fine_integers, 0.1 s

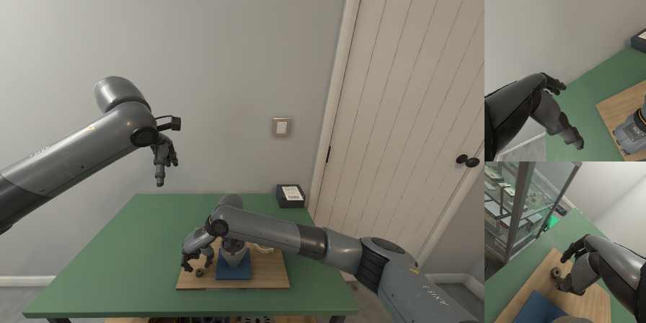R 523 78 50, 0 0 -100, 3 100 0, 19, tips 16 22 123, 26 71 125, 6 44 75, -13 40 66. L 606 147 338, 0 0 -100, -100 0 0, 96, tips 17 13 122, 29 -106 123, 6 -107 125, -18 -107 121. Base. Camera 142 -12 562, 91 -11 -40, -12 -99 0
52322,7807,5005,-429,-31379,60,1936,1649,2151,12326,2570,7087,12470,560,4388,7484,-1312,4037,6645,60581,14742,33838,-22215,22211,13,9600,1693,1268,12195,2906,-10598,12349,560,-10690,12459,-1799,-10702,12099,0,0,0

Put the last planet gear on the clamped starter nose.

52287,7874,4840,-452,-31389,53,2001,1657,2137,12328,2565,7133,12472,560,4390,7495,-1314,4036,6655,60566,14760,33837,-22217,22213,6,9600,1693,1268,12195,2906,-10598,12349,560,-10690,12459,-1799,-10702,12099,-3,-1,4
